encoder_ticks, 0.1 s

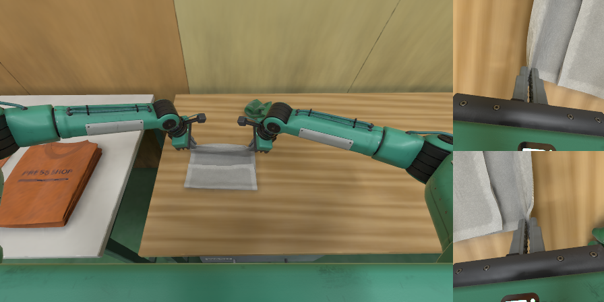R joints 66 36 -85 99 64 -65 -27, 614 -99 876, 23 26 -94, 97 0 24, 5. L joints 80 38 -103 97 73 -53 -27, 626 129 876, 23 -25 -94, -97 -1 -23, 4. Torso joints 691. Base. Head 0 52. Camera 131 0 1475, 61 0 -79, 0 -100 0
2800,2461,1086,3174,2772,1311,1737,5,2962,2481,873,3156,2883,1447,1745,4,691,0,0,2048,2047,2640

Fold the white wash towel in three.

2782,2490,1076,3260,2656,1326,1813,4,2955,2514,861,3251,2725,1458,1861,0,691,0,0,2048,2046,2640
